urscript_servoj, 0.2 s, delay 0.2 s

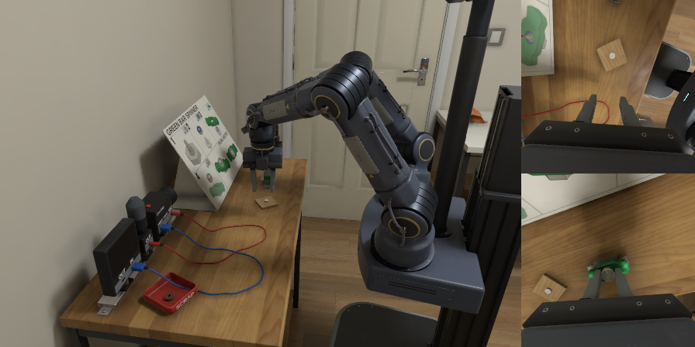R joints -47 54 -56 85 26 62 173, 524 -118 48, 0 0 -100, -2 -100 0, 25. L joints -8 31 17 94 -29 68 -37, 462 104 102, 0 0 -100, -96 -27 0, 42. Torso joints 410. Base. Camera 118 1050 631, 32 -84 -43, -94 -34 -1
servoj([-0.8192, 0.9437, -0.9827, 1.4761, 0.4485, 1.0874, 3.0180]) # right
rq_move(197) # right
servoj([-0.1379, 0.5332, 0.2988, 1.6390, -0.5088, 1.1876, -0.6455]) # left
rq_move(158) # left
set_torso([0.410])
set_base([0.000, 0.000, 0.0000])

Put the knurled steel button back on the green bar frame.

servoj([-0.8451, 0.9811, -1.0443, 1.4758, 0.5125, 1.1063, 3.0197]) # right
rq_move(163) # right
servoj([-0.1370, 0.5320, 0.2990, 1.6399, -0.5084, 1.1867, -0.6464]) # left
